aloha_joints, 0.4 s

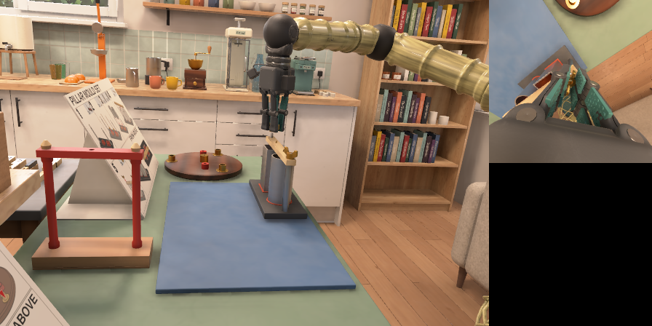R joints 112 42 76 99 106 89 -88, 758 -173 188, 0 -1 -100, -60 -80 1, 13. Torso joints 530. Camera 692 850 378, 13 -95 -28, -99 -15 7
[1.953, 0.733, 1.326, 1.729, 1.849, 1.553, -1.543, 0.11, 0.530]

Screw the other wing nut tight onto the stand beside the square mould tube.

[1.941, 0.734, 1.318, 1.734, 1.838, 1.537, -1.541, 0.00, 0.530]
